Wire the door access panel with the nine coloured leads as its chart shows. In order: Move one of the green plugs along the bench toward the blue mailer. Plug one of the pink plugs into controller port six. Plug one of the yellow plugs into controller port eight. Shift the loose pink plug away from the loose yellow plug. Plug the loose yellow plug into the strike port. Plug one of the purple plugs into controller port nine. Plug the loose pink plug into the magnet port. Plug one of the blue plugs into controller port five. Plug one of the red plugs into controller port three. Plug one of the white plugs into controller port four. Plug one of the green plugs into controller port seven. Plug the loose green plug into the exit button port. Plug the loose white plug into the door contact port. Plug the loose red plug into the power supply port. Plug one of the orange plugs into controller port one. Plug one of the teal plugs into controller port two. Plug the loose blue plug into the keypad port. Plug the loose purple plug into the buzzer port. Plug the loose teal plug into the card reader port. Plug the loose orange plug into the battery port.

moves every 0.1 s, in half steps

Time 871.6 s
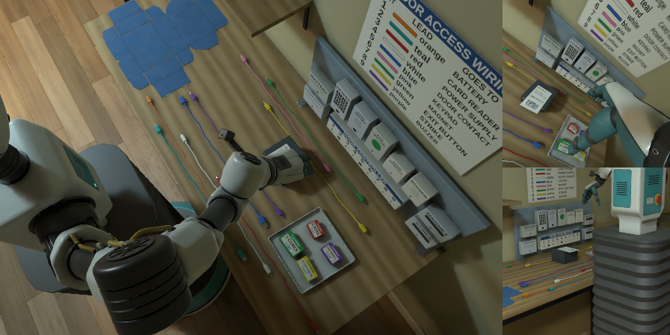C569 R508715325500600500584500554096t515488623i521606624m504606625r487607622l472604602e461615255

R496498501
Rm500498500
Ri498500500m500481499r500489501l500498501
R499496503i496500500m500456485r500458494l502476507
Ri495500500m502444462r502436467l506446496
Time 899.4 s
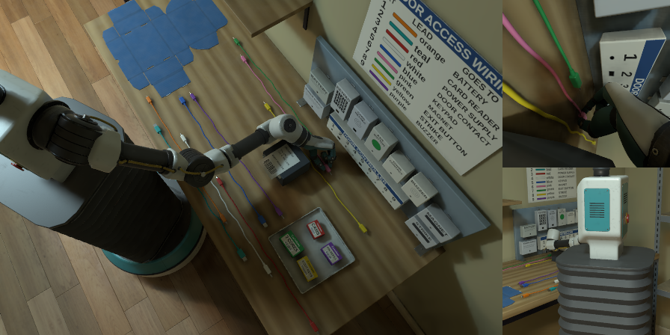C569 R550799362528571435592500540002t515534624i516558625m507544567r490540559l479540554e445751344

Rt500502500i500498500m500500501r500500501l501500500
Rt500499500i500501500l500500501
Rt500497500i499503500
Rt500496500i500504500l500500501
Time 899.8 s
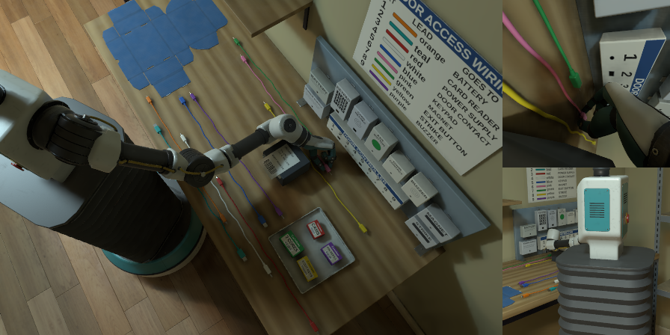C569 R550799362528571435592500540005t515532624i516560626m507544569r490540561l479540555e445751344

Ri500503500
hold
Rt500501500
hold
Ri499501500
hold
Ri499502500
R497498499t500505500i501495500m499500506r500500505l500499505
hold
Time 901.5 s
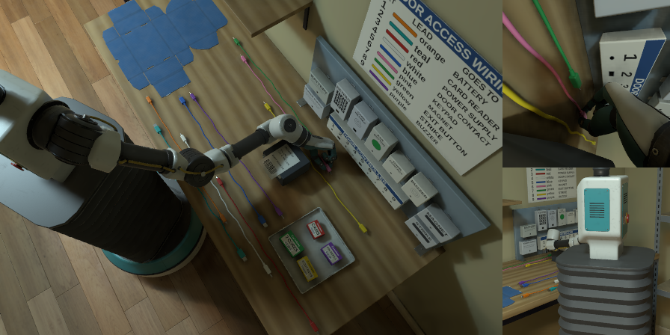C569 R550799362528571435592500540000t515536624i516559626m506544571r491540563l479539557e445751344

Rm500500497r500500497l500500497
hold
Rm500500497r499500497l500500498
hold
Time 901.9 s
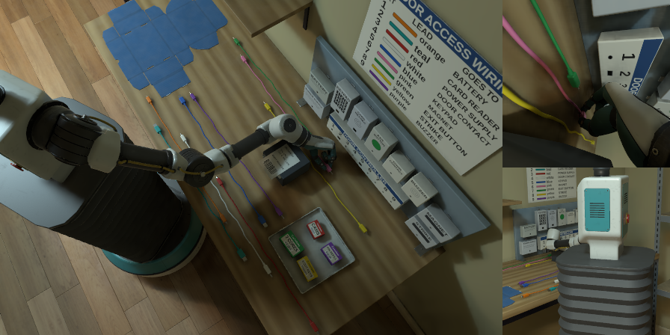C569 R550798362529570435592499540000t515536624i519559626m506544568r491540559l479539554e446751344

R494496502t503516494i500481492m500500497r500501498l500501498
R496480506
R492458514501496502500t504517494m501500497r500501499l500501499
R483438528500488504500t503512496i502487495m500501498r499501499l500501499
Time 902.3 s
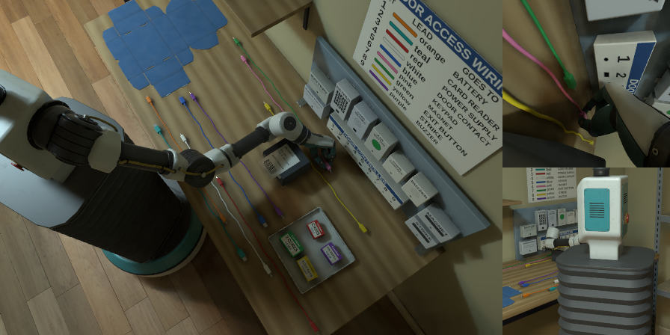C569 R550795363529571435591500540000t515536624i516558626m506544564r490541558l479540552e446751343

R466438541501474508500t502508498i501491497m500501498
R457452551501458508500r500501499l500501500
R453470550500446506500i502490497r500502499l500501500
R456480547499442503500t501511496i502488496
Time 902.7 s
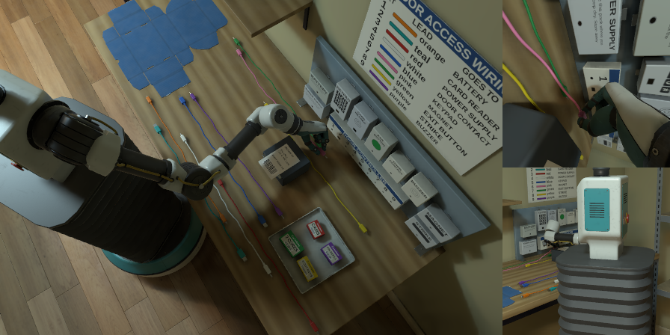C569 R543786373541572444578504563002t516535625i516558626m506545563r490542557l478541551e444752332

R458484546498440501500t501513496i502487496
R462484545500440500500t501515495i502485495
R463486544501440502500t501516495i503483494
R463486542501442502500t501517494i503481493
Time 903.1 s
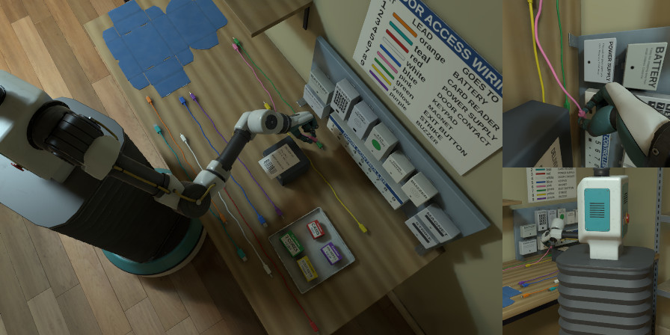C569 R536783383560572465546505589001t516536624i516558626m506545562r490543556l478541551e444749319

R463486542501440502500
R463486542501442502500
R462484545503442501500
R460482547504442500500
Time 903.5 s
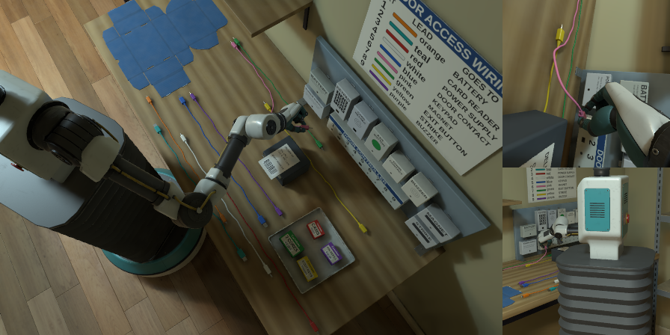C569 R529781392568573491507505600001t516536624i516558626m506545562r490543556l478541551e447741309

R460480552504440500500
R459480554504442500500
R457480555506444498500
R456480553506450498500
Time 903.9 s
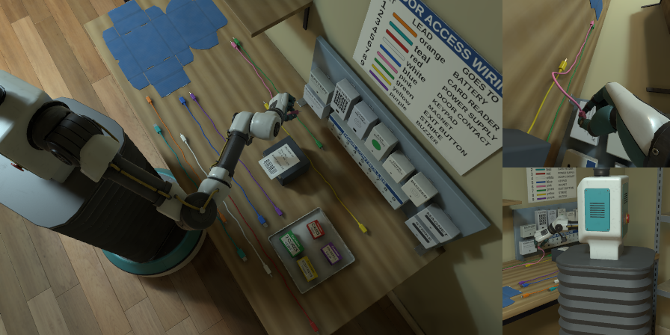C569 R520778404566572521467503594001t516536624i516558626m506545562r490543556l478541551e451734307

R460480547506460500500
R469484538504470500500
R479490523502480499500t501515495i503484494
R489494511t501513496i503486495
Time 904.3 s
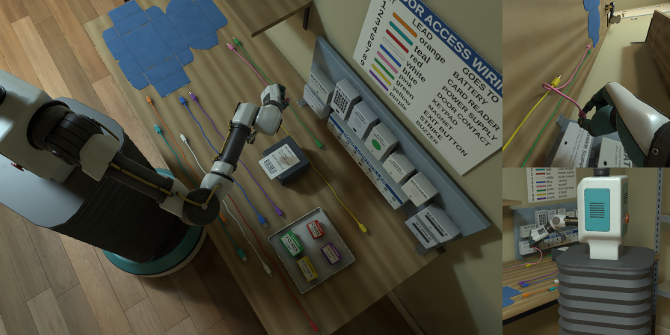C569 R514775412560570537447500585001t516536624i516558626m506545562r490543556l478541551e453733310

R495496504t500508498i501491497l500501499
R498496501501500502500
Ri501491497m500500501l501500500
hold
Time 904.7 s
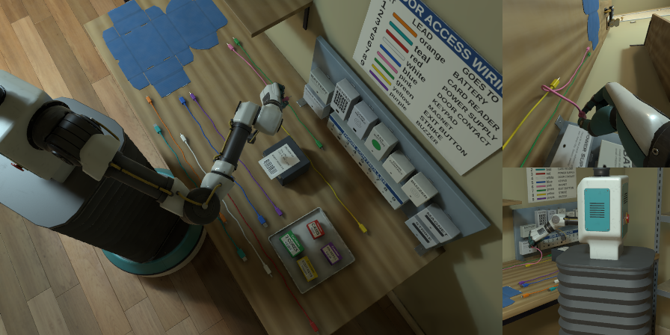C569 R514775413559571538446500584002t515535625i516558626m506545562r490543556l478542551e453733310

hold
hold
R498498501
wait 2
R496498501
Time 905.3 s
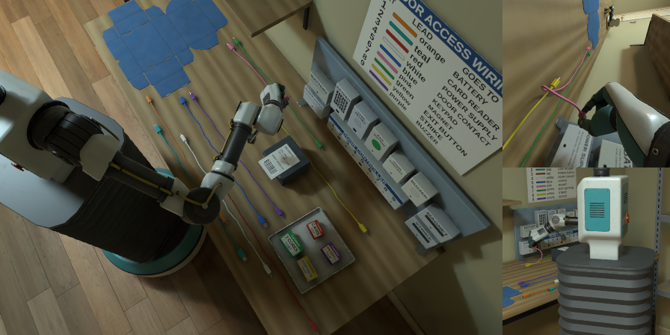C569 R514775413559571538446500584002t515535625i516558626m506545563r490543556l478542551e453733311

hold
hold
hold
B499498500
B497495500
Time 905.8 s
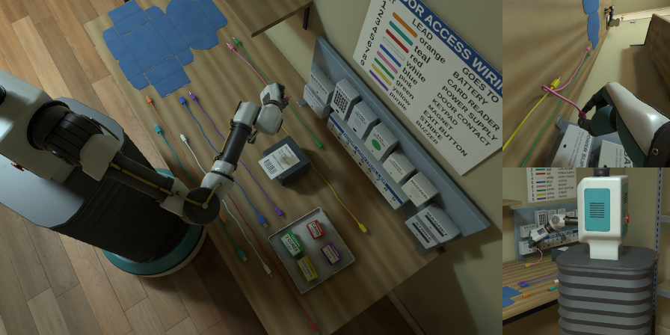C569 R514775413559571538446500584002t515535625i516558626m506545563r490543556l478542551e453734310

B495491500
B493487500
B491482500
R499496498 B489479500
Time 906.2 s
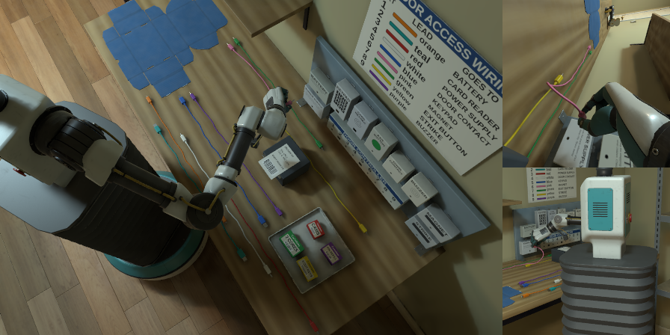C569 R517775408559571538446500584002t515535625i516558626m506545563r490543556l478542551e457734306

B487475500
B485473499
B484470499
B482467500
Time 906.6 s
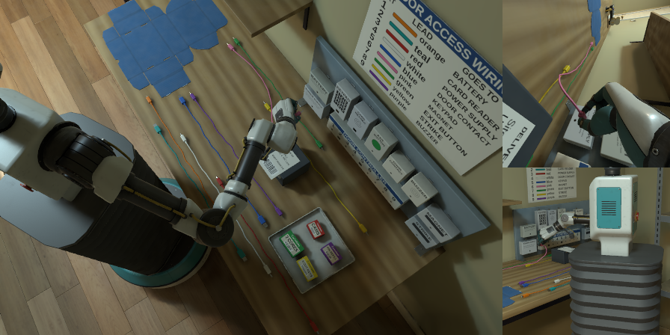C569 R524775397559571538446500584002t515535625i516558626m506545563r490543556l478542551e463734295

B481465500
B480463500
B480463499
B480461500
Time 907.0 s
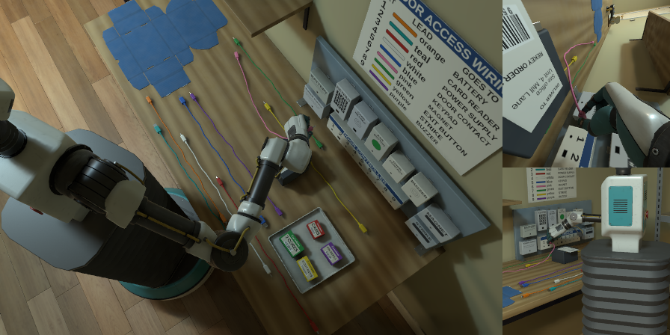C569 R534775382559571538446500584002t515535625i516558626m506545563r490543556l478542551e473734280

B480461500
B479461500
B479462499
B480462499
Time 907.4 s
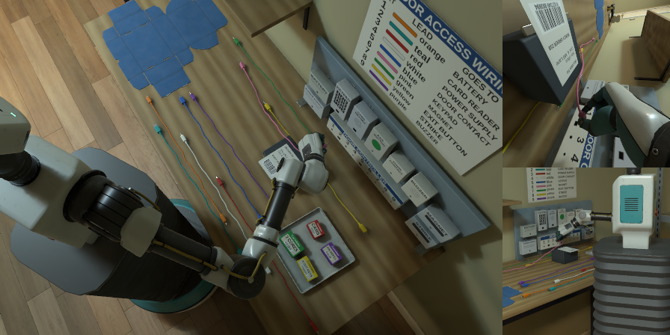C569 R544775367559571538446500584002t515535625i516558626m506545563r490543556l478542551e483734265

B481464500
B481465500
B482467500
B484470500
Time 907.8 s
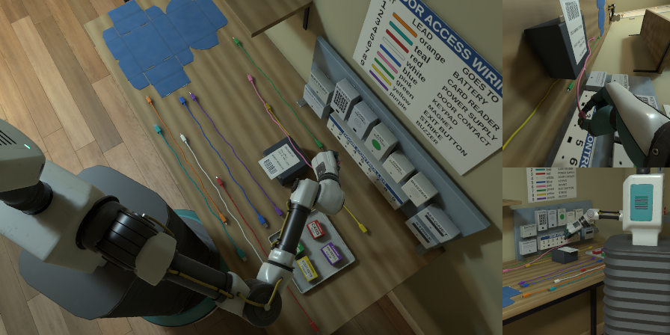C569 R553775352559571538446500584002t515535625i516558626m506545563r490543556l478542551e492734250

B486473500
B488476499
B490480499
B491484500
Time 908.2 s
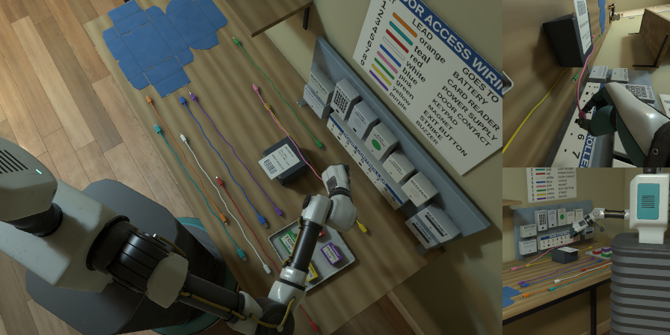C569 R560775342560571538447500584002t515535625i516558626m506545563r490543556l478542551e498734241

Rt502509497 B493488500
B495491500
B497495500
hold
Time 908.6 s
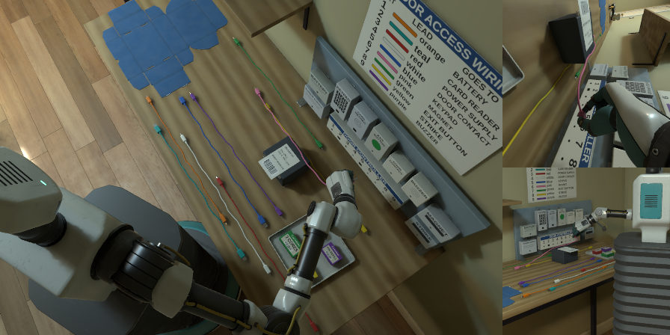C569 R562775338560571538446500584001t517535624i516559626m506545563r490543556l478542551e501734237

hold
hold
Rt499508498
hold
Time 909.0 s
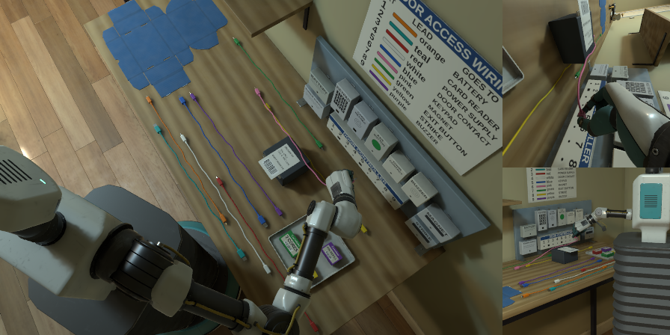C569 R562775339560571538446500584001t517535624i516559626m506545563r490543556l478542551e501734237

R507500506
R515504516
R522508528
R526508533
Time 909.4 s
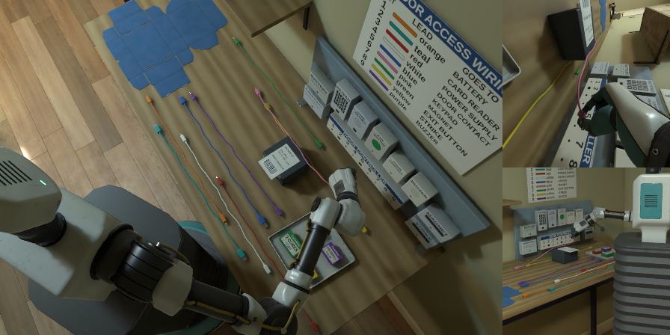C569 R565777341560571538446500584002t516535625i516559626m506545563r490543556l478542551e500739243

R522506528
R514504520
R506502510
R501498504
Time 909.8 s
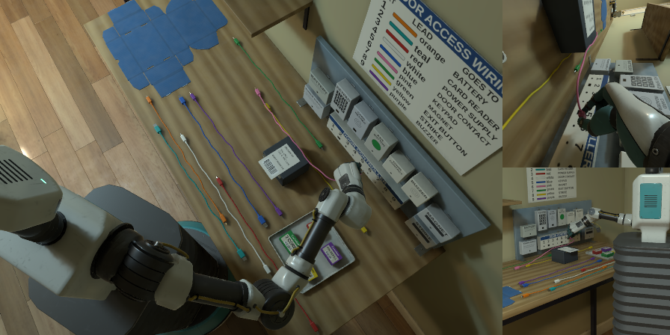C569 R569778346559571538446500584002t516535625i516559626m506545563r490543556l478542551e499743251

hold
hold
hold
hold
R499506498499498498500
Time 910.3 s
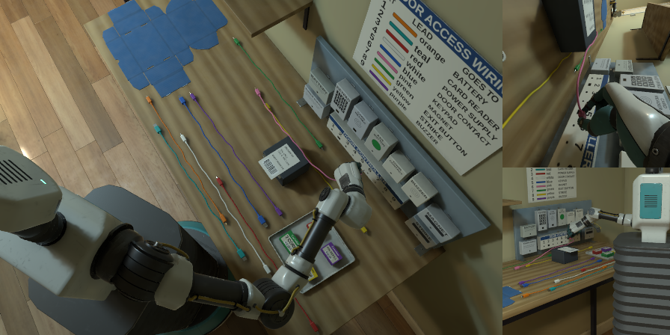C569 R569778346560571538446500584002t516535625i516559626m506545563r490543556l478542551e499743252

R503516497
R505520496
R505518496
R505514496501500497500
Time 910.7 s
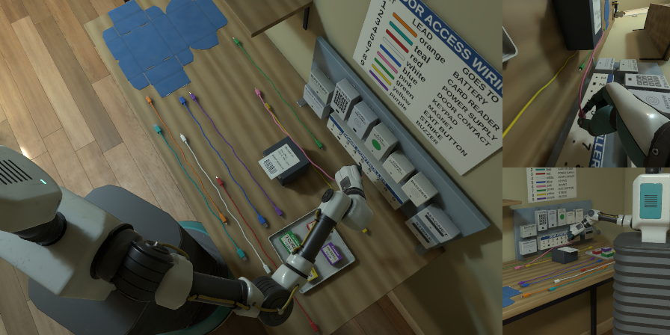C569 R570783345560570538446500584002t516535625i516559626m506545563r490543556l478542551e498744253

R504512499
R504508499
R502506499500498500500
R502502499
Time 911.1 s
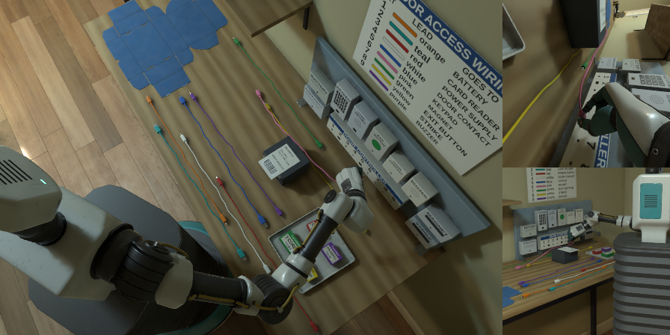C569 R572785345560570539445500584002t516535625i516559626m506545563r490543556l478542551e498745254

R503500501
R503496503
R504496505
R504498505
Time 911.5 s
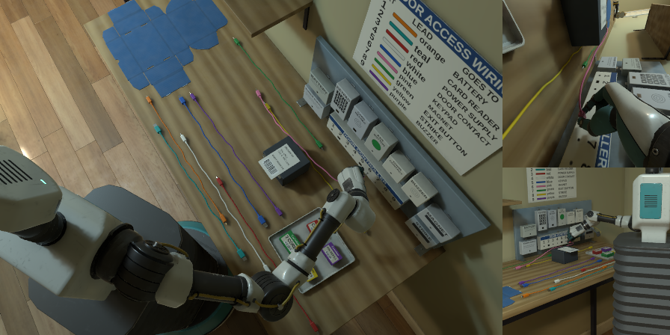C569 R573786346560570539445500583002t516535625i516559626m506545563r490543556l478542551e498745256

R505496507
R507494506499498498500
R506494504
R506496504497496497500
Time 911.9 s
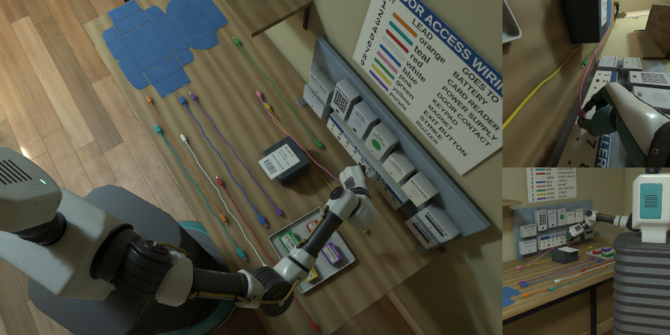C569 R574785347560570540444501583001t516535625i516559626m506545563r490543556l478542551e499745258

R506496504497494497500t499510497i502488496
R506496504t499512496i502487495
Rt499513495i502485494
Rt499515495i502484494
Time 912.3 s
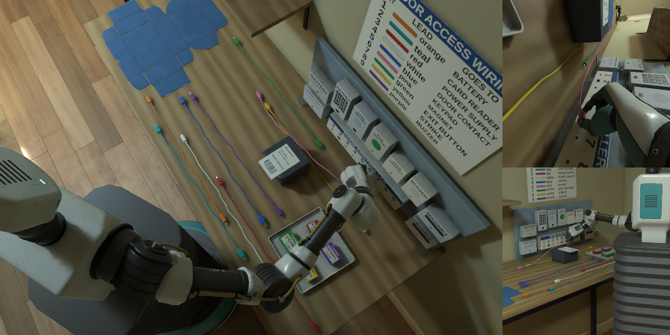C569 R575785347559570540442503581001t517536624i516558626m506545563r490543556l478542551e499744261

Rt499516494i503482493m500500499
Rt499517494i503481493
hold
R501496502t500526489i504472487m500500501
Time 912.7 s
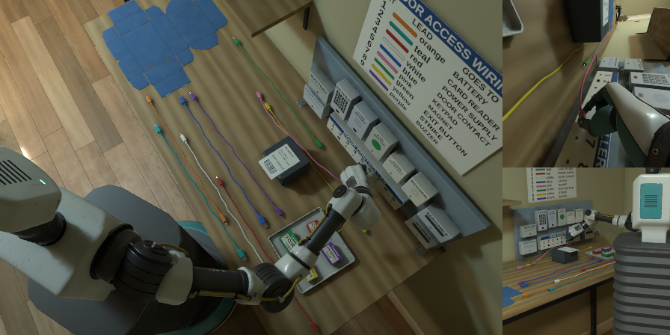C569 R575785347559570540442503581001t516536624i516558626m506545562r490543556l478542551e499744261

R506496504497498499500t502534483i507465480m500500501
R508494505497496497500i507464480
R509494507497494497500t502534483
R511494506497494497500m500500499
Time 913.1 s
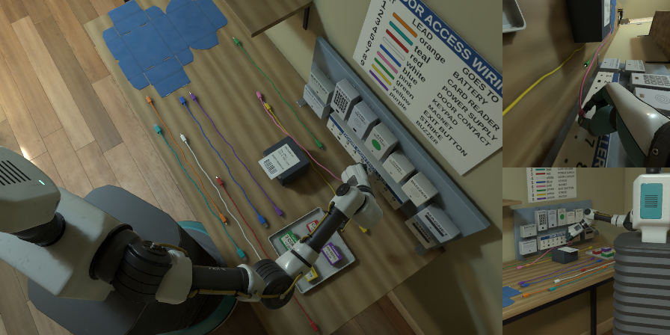C569 R576785347559570540439505579000t517537624i517558626m506545563r490543556l478542551e500744263

R514494508499494496500
R516494509499496496500
R517494511499496496500
R516494509497496497500
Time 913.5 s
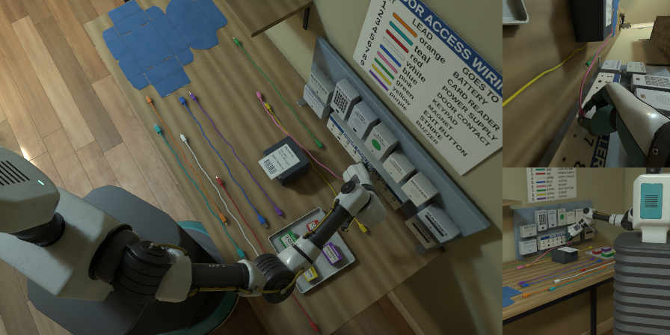C569 R577785348558570542436507577000t518538624i517558626m506545562r490543556l478542551e501743266

hold
Rt499532484i507463479
Rt502533483
hold
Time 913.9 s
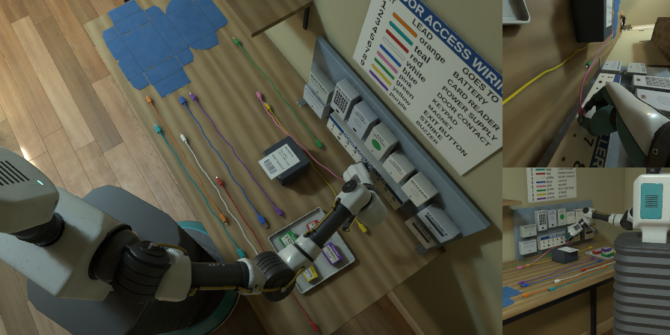C569 R577785348557571541436507576000t519538624i516559626m506545562r490543556l478542551e501742268

R511494506
R506494504
R501496502
R496496500
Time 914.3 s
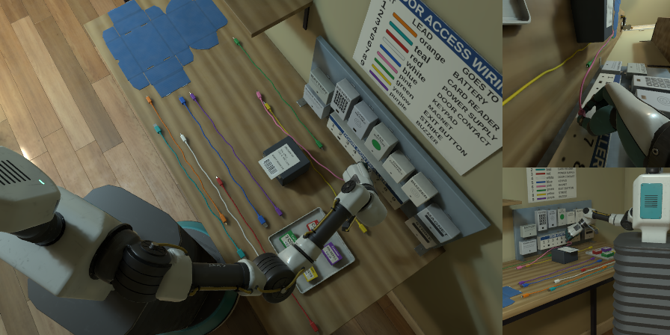C569 R577785348558570541436508576000t519538624i516558626m506545562r490543556l478542551e501743267

R491496499
R491496499500500500500
Rt501527487i506470485r500500499
Rt499519493i504478491m500501499r500501499l500501499
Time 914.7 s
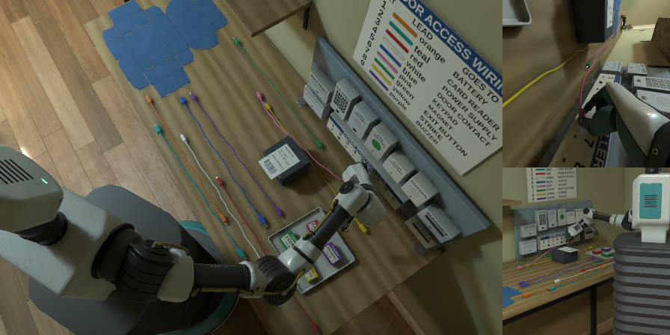C569 R576785348558570541436508576000t518537624i516558626m506545562r490543556l478542551e501743265

hold
Rt500523490i504475488
Rt500513496i501487496m500499500r500499500
Rt500501500i499500500r500499500l500499501
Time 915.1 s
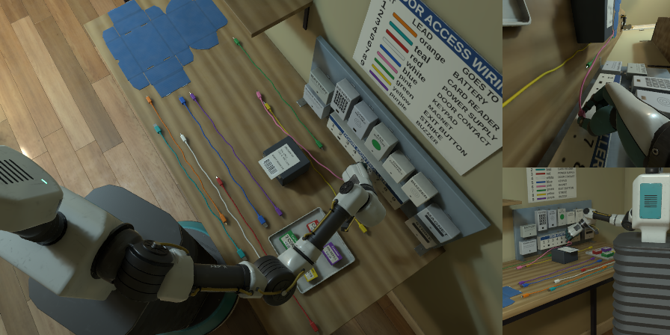C569 R576785348558570541436508577001t517536624i516559626m506545562r490543555l478543550e501743265

Rt500498500i499502500
Rt501496499i500504499
Rt500495499i499505499m500500502r500499502l501499502
Rt499495499m500499507r500499504l501498503
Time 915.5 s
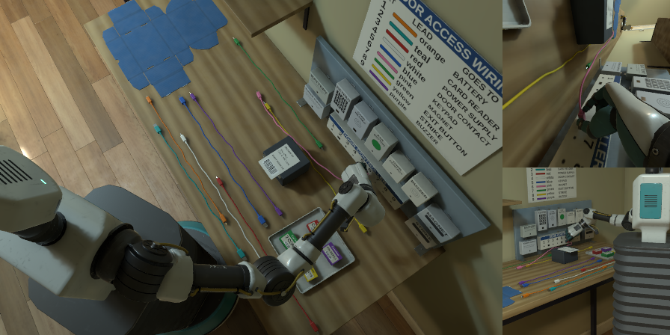C569 R576785348558570541436508576008t517532624i516563626m506545563r490542557l478541552e500743265

Rt498497501i499502500m500499505r500497505l501498505
Rt498500501i500499500m500499508r500499506l500499503
R494488496
R487474488m500501504r500500504l500500502
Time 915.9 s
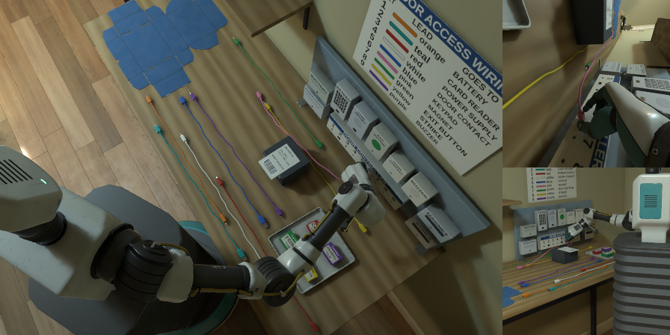C569 R575784347558570541436508576008t515530625i515564626m507543571r490541563l478540555e501743264

R481464479500506500500m500500502
R479464474500518500500m500500502r500500502
R481470469500530500500t500499500i500501500r500500502l500500502
R484476465502540499500m500500502
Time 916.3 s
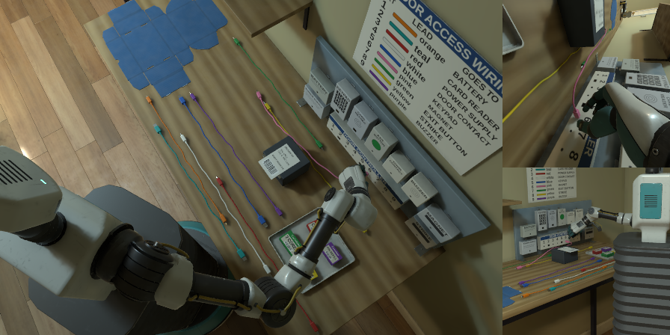C569 R573778341563571532448508585009t515530625i515564626m507543573r490540566l478539558e500742252

R490482463503546501500
R492488462503550501500l501500501
R496490463503552501500
R498494462504554500500
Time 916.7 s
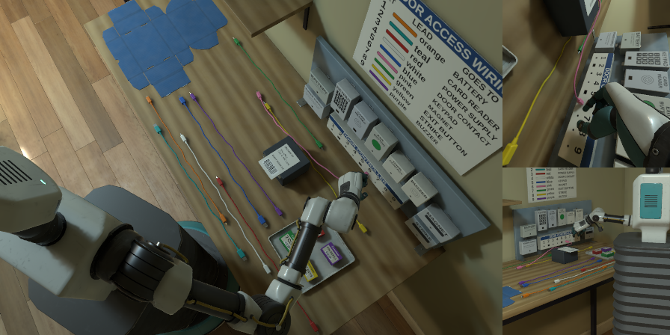C569 R572777333570571510480506598009t515530625i515565626m507543574r490540566l479539559e496743243

R502494461504558499500l500500501
R502498461504560499500
R503500463502560499500
R505502464502560499500
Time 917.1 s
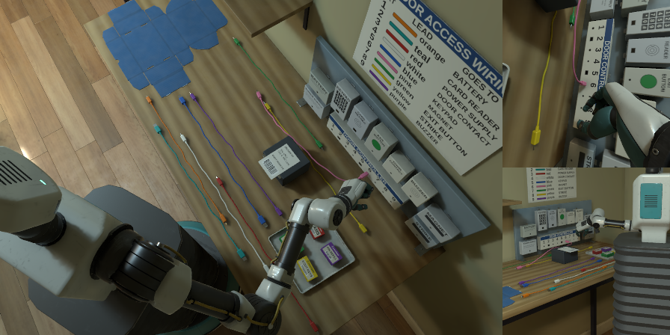C569 R573777324569571484520503598009t515530625i515565626m507543574r490540566l479539560e491749243

R506502461501560497500
R506504461501560497500
R506510461501558497500
R507518463501558497500
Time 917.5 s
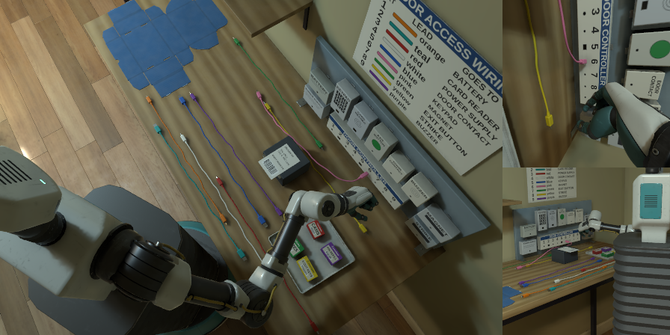C569 R574779315558570459557501582009t515530625i515565626m507543574r490540566l479539560e486756252

R507528467501556497500
R505534479501550497500
R502538489500540500500
R500538494500530500500
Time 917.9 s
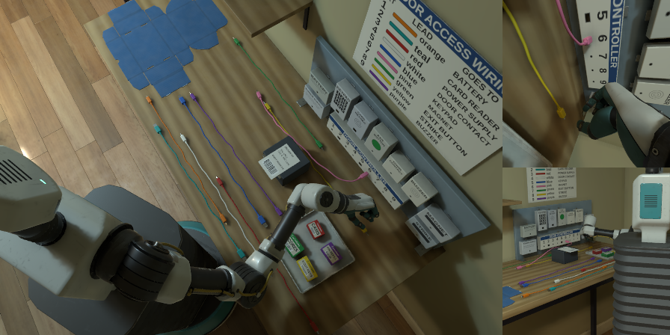C569 R575786310542571443580500559009t515530625i515565626m507543574r490540566l479539560e482760263

R499530496499518498500
R499524498
R497514499
R498504501500500500500
